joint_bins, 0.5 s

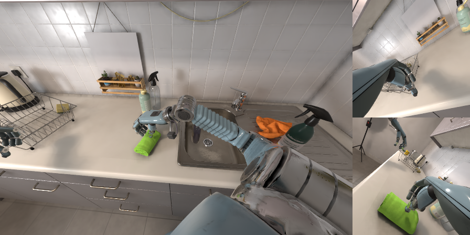R joints 11 52 -2 131 53 -67 10, 466 -185 76, 6 3 -100, 87 50 6, 21, tips 16 71 127, 25 108 127, 6 108 127, -11 109 122, -28 112 106. L joints 72 73 -69 85 93 -30 -1, 669 234 132, 8 -4 -100, -88 47 -9, 27, tips 16 -67 127, 25 -111 127, 6 -111 127, -11 -112 122, -28 -115 106. Torso joints 415. Camera 104 -55 482, 58 -49 -65, -65 -76 0

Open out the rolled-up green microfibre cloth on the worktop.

123 125 126 125 125 135 123 49 128 128 128 128 128 128 128 128 128 128 128 128 128 128 128 128 128 128 128 128 128 128 65 128 128 128 128 128 128 128 128 128 128 128 128 128 128 128 128
